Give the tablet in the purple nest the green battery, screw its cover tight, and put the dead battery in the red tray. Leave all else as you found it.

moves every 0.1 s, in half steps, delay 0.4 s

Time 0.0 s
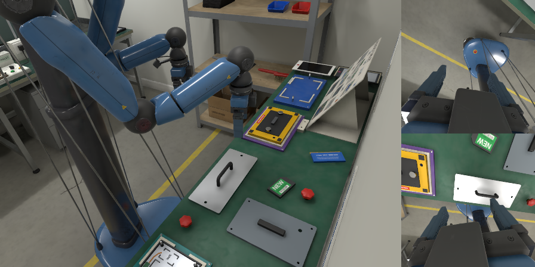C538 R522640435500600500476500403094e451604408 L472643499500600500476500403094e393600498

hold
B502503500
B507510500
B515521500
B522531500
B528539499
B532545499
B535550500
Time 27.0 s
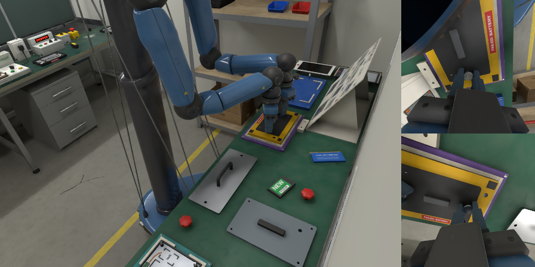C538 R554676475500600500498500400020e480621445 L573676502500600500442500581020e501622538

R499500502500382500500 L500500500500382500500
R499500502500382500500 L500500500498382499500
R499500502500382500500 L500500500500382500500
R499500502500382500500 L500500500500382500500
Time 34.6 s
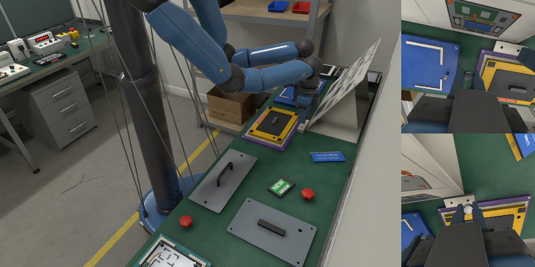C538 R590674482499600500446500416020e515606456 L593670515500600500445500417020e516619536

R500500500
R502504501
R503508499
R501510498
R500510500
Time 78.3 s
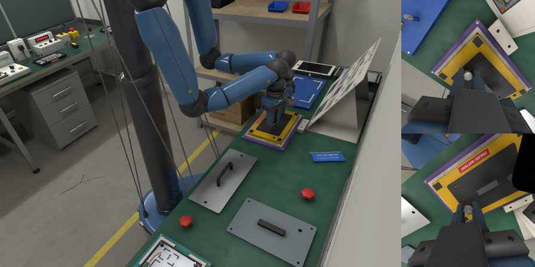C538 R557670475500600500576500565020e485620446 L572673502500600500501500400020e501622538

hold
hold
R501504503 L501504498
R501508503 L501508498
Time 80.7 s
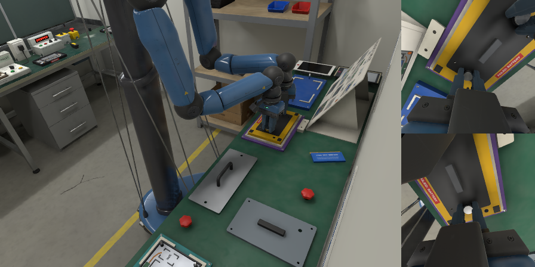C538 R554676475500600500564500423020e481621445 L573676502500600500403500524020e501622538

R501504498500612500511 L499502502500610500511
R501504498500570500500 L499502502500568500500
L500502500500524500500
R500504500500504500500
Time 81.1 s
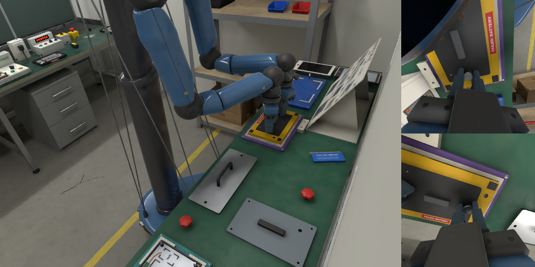C538 R554676475500600500480500402020e481621445 L573676502500600500459500591020e501622538

hold
R500498500
R500498500500492500500 L500500500500492500500
R500498500500450500500 L500498500500450500500
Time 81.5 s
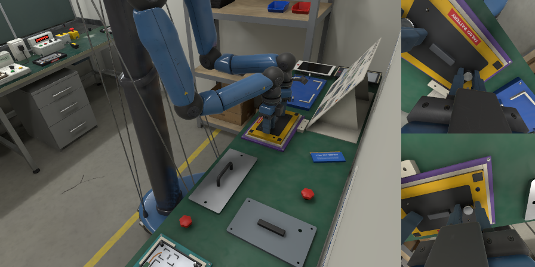C538 R555677475500600500442500419031e481621445 L573676502500600500499500600029e501622538

R499498502500406500500 L500496500500406500500
R499498502501388498500 L500498500500386500500
R500498500500382500500 L500500500500382500500
R500500500500382500500 L500500500500382500500
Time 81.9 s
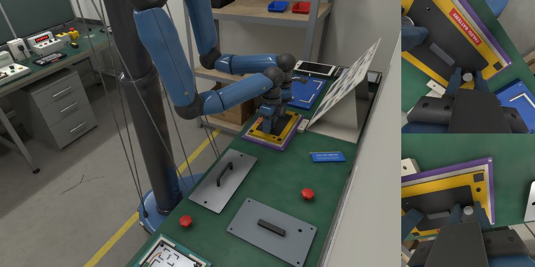C538 R555677475500600500448500415031e481621445 L573677502500600500492500600031e501622538

R500500500500382500500 L500500500500382500500
R500500500500382500500 L500500500500382500500
R500498500500382500500 L500498500500382500500
R500500500500382500500 L500498500500382500500
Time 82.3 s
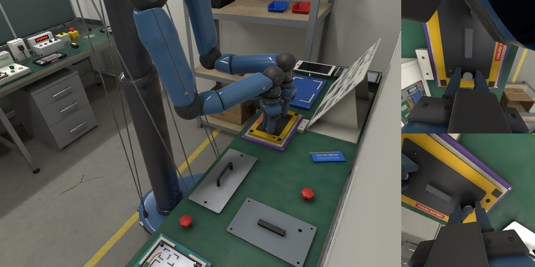C538 R555676475500600500530500404031e481621445 L573676502500600500419500559031e501622538

R500500500500382500500 L500500500500382500500
R500500500500382500500 L500500500500382500500
R500498500500382500500 L500500500500382500500
R500500500500382500500 L500500500500382500500
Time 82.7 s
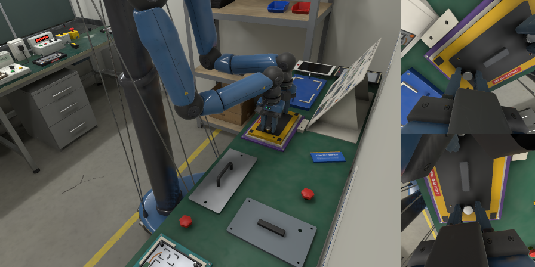C538 R555676475500600500593500463031e481621445 L573676502500600500403500474031e501622538

R500500500501390498479 L500500500500390500479
R498500499501432498500 L500498500500432500500
R498498499500476500500 L500498500500476500500
hold
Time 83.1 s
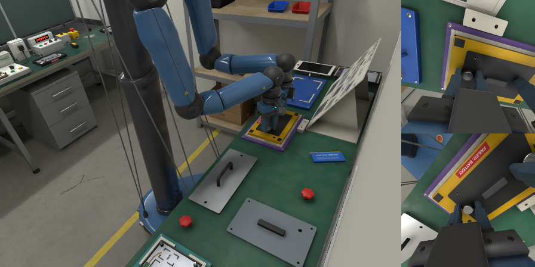C538 R555676475500600500587500550031e481621445 L573676502500600500460500408031e501622538

hold
hold
R500500500500508500500 L500500500500508500500
R500500500500550500500 L500500500500550500500
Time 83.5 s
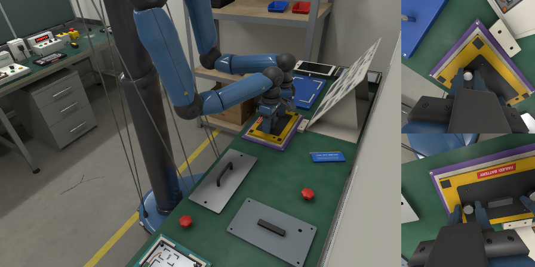C538 R554676475500600500559500581027e481621445 L573676502500600500501500400021e501622538

R500500500500594500500 L500500500500594500500
R500500500500614500500 L500500500500614500500
R500500500500618500500 L500500500500618500500
R500500500500618500500 L500500500500618500500
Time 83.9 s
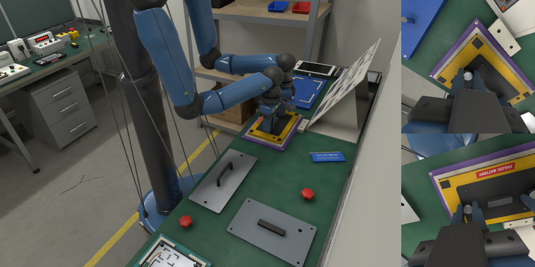C538 R554676475500600500565500576020e481621445 L573676502500600500493500400020e501622538

R502500501500620500500 L500500500500618500500
R502500501500618500500 L500500500500618500500
R502500501500618500500 L498500499502618501500
R502500501500618500500 L498500499502618501500
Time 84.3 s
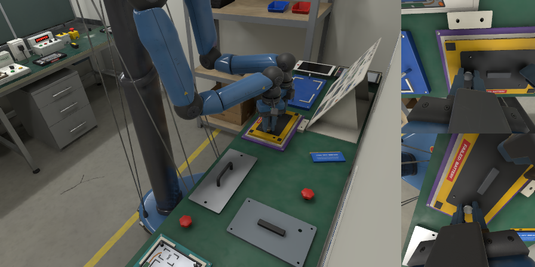C538 R554676475500600500600500502020e481621445 L573676502501600500421501439020e501622538

R502500501500618500500 L498500499500618500500
R502500501500618500500 L498500499499618502500
R502500501500618500500 L498500499500618500500
R502500501500618500500 L498500499500618500500
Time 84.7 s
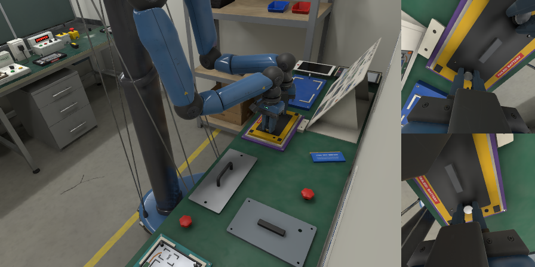C538 R554676475500600500563500423020e481621445 L573676502500600500403500524020e501622538

R502500501500610500511 L498500499500610500511
R502500501498568499500 L498500499500570500500
R502500501498524499500
L500500500
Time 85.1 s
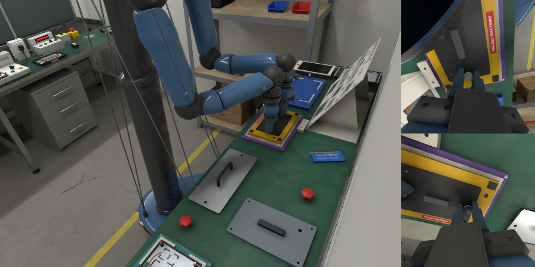C538 R554676475499600500479500402020e481621445 L573676502501600500458500591020e501622538

R500500500500500500500
hold
R498500499500492500500 L500500500500492500500
R500500500500450500500 L500500500500450500500
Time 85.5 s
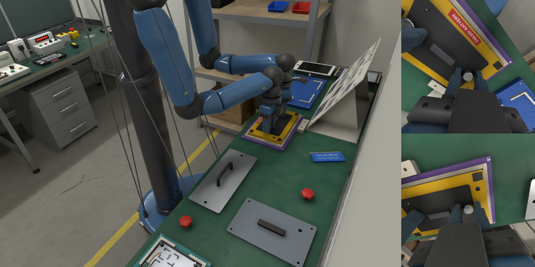C538 R555676475500600500441500419031e481621445 L573676502501600500499500600031e501622538

R500500500500404500500 L500498500500406500500
R500500500500386500500 L500498500500386500500
R500500500500382500500 L500500500500382500500
R500500500500382500500 L500500500499382502500
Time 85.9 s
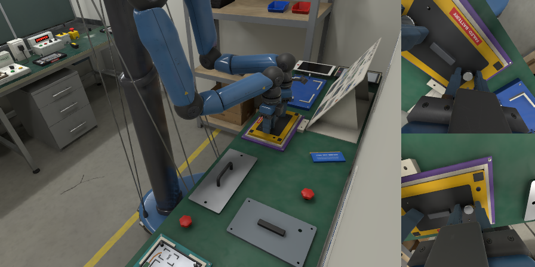C538 R555676475500600500447500415031e481621445 L573677502500600500491500600031e501622538

R500500500500382500500 L500500500500382500500
R500498500500382500500 L500500500500382500500
R500498500500382500500 L498500499500382500500
R499500502500382500500 L499500502500382500500
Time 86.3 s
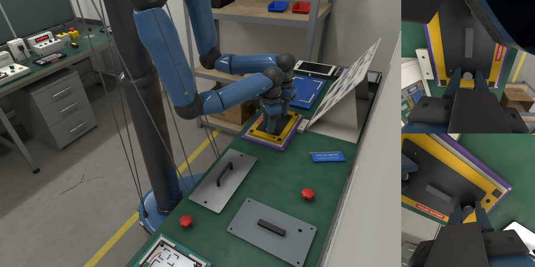C538 R555677475500600500530500404031e481621445 L573676502500600500419500559031e501622538

R499500502500382500500 L500498500500382500500
R500500500500382500500 L500498500500382500500
R500500500500382500500 L500500500500382500500
R498500499500382500500 L500500500500382500500
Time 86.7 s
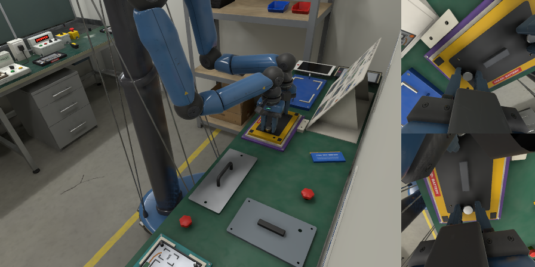C538 R555676475500600500593500463031e481621445 L573676502500600500404500474031e501622538

R500498500500390500479 L500500500500390500479
R500498500500432500500 L500500500498432499500
R500500500500476500500 L500500500498476499500
hold
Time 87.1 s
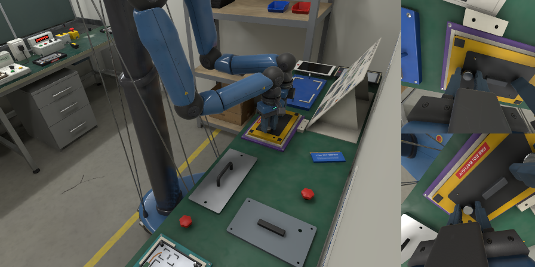C538 R555677475500600500587500550031e481621445 L573676502500600500460500408031e501622538

hold
L498498499
hold
hold
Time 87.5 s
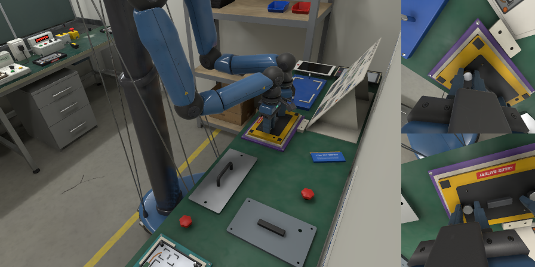C538 R554677475500600500559500581022e481621445 L573677502500600500501500400021e501622538

R500500500501550498500 L498498499500550500500
R500500500501600498500 L498498499500600500500
R500500500500616500500 L498498499500618500500
R502500501500618500500 L500498500502618501500
R502500501500618500500 L500498500502618501500
R500500500500618500500 L500498500500618500500
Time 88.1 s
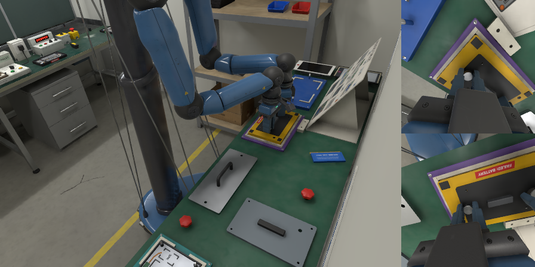C538 R554677475500600500570500571020e481621445 L573677502500600500486500401020e501622538

R500500500500618500500 L500498500500618500500
R500500500500618500500 L500498500500618500500
R500500500500618500500 L500498500500618500500
R500500500500620500500 L500498500500620500500
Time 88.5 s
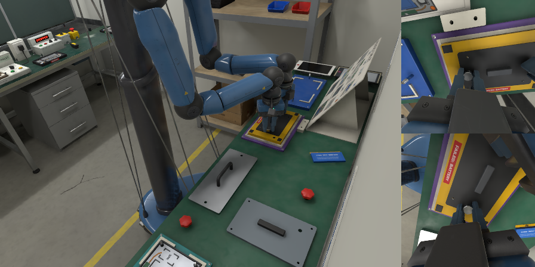C538 R554677475500600500600500490020e481621445 L573677502500600500414500448020e501622538

R500500500500620500500 L500498500500620500500
R500500500500618500500 L500498500500618500500
R500500500500618500500 L500498500500618500500
R500500500500610500511 L500498500500610500511
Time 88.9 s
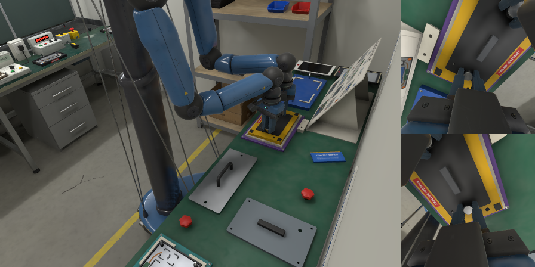C538 R554677475500600500555500416020e481621445 L573677502500600500406500534020e501622538

R500500500500568500500 L500498500500568500500
R500500500500524500500 L500498500500524500500
hold
hold
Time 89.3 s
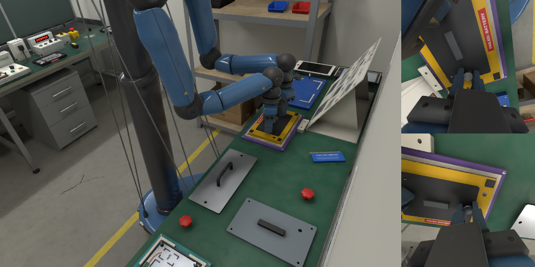C538 R554677475500600500468500405020e480621444 L573677502500600500469500595020e501622538

hold
R500498500500492500500 L498500499500490500500
R500498500500450500500 L498500499500450500500
R500500500500406500500 L499500502500406500500
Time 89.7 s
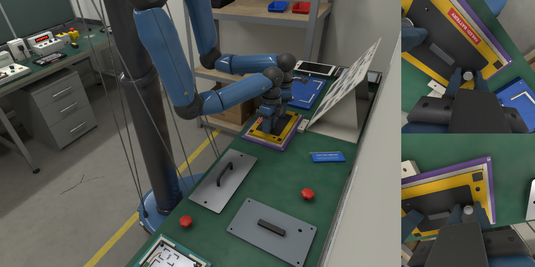C538 R555677475500600500441500419031e480621444 L573676502500600500499500600031e501622538

R499500502500386500500 L499500502500386500500
R499500502500382500500 L500500500500382500500
R500498500500382500500 L500500500500382500500
R500498500500382500500 L500500500500382500500
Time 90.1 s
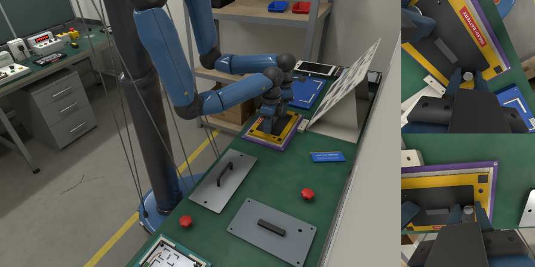C538 R555677475500600500464500407031e481621444 L573676502500600500473500596031e501622538

R500500500498382499500 L500500500500382500500
R500500500498382499500 L500498500500382500500
R500500500500382500500 L500498500500382500500
R500500500500382500500 L500500500500382500500
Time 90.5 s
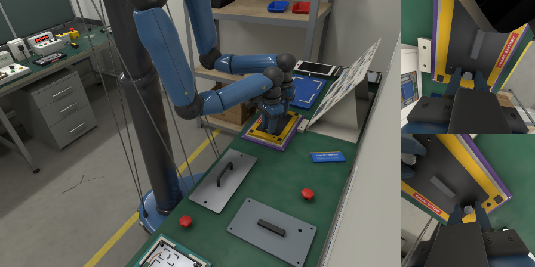C538 R555677475500600500550500413031e481621445 L573677502500600500408500539031e501622538

R500500500500382500500 L500500500500382500500
R500500500500390500479 L500500500500390500479
R500498500500432500500 L500500500500432500500
R500498500500476500500
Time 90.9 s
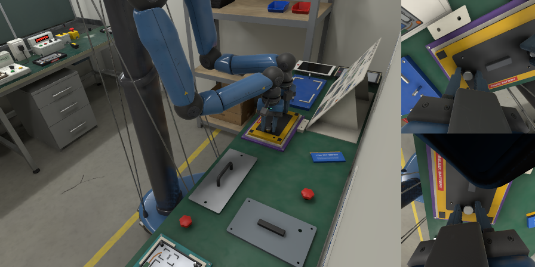C538 R555677475500600500599500485031e481621445 L573676502500600500412500453031e501622538

hold
L498498499500500500500
R500500500
R500500500500508500500 L500498500500508500500
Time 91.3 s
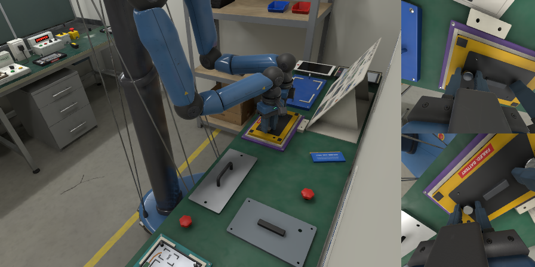C538 R555677475500600500588500547031e481621445 L573677502500600500457500410031e501622538

R500500500500550500500 L500498500500550500500
R500500500500594500500 L500498500500594500500
R500500500500614500500 L500498500500614500500
R500500500500618500500 L500498500500618500500
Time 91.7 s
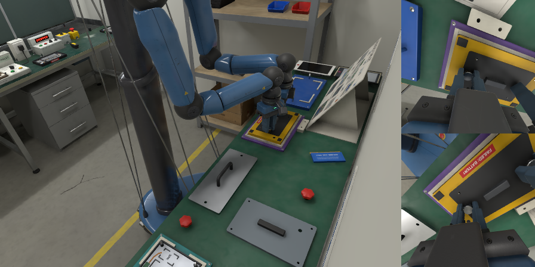C538 R554677475500600500588500547020e481621445 L573677502500600500457500410020e501622538

R500500500500620500500 L500498500500618500500
R500500500500618500500 L500498500500618500500
R500500500500618500500 L500498500500618500500
R500500500500618500500 L498498499500618500500
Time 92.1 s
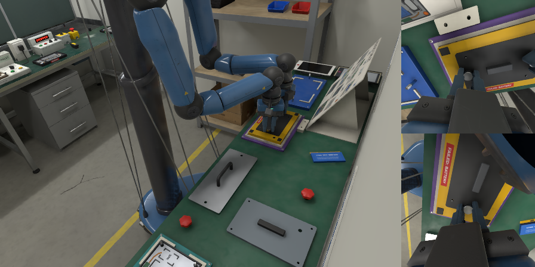C538 R554677475500600500598500479020e481621445 L573677502500600500409500459020e501622538

R500500500500618500500 L498498499500618500500
R500500500500618500500 L498498499500618500500
R500500500500618500500 L498498499500618500500
R500500500500610500511 L500498500500610500511
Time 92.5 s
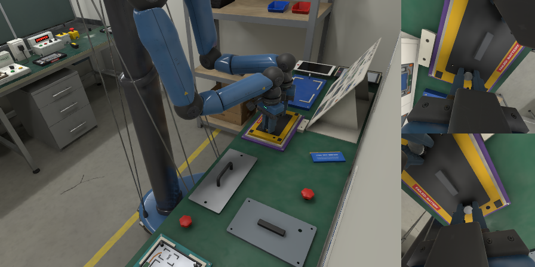C538 R555677475500600500545500411020e481621445 L573677502500600500411500545020e501622538

R499500502500570500500 L500498500500570500500
hold
R500500500
R500500500500492500500 L498500499500492500500
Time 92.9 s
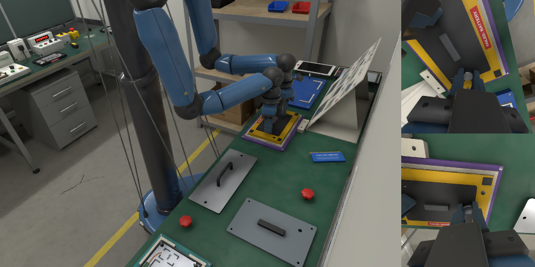C538 R555677475500600500459500409020e480621444 L573677502500600500479500598020e501622538

R500500500500450500500 L498500499500450500500
R500498500500406500500 L500500500500406500500
R500498500500386500500 L500500500500386500500
R500500500500382500500 L500500500500382500500
